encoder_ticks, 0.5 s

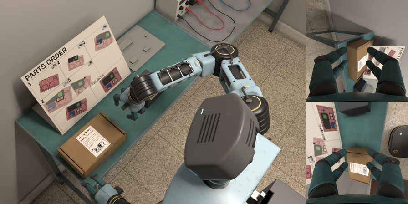R joints 63 47 -75 122 53 -90 -106, 455 -142 187, 34 -2 -94, -94 4 -34, 46, tips 19 -31 131, 19 31 131, -19 31 131, -19 -31 131. L joints -17 45 -49 139 -36 -67 -111, 358 140 116, 81 -4 -58, 58 -2 82, 45, tips 19 31 131, 19 -30 131, -19 -30 131, -19 30 131. Torso joints 771. Base. Camera 43 306 1247, 28 -43 -86, -77 -64 6
2770,2584,1199,3439,2653,1025,838,46,19,-31,131,19,31,131,-19,31,131,-19,-31,131,1856,2559,1496,3631,1636,1281,782,45,19,31,131,19,-30,131,-19,-30,131,-19,30,131,771,0,0,2048

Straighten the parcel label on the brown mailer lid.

2771,2583,1199,3438,2653,1024,838,45,19,-30,131,19,31,131,-19,31,131,-19,-31,131,1851,2572,1501,3639,1635,1281,786,45,19,31,131,19,-31,131,-19,-31,131,-19,30,132,771,0,0,2048
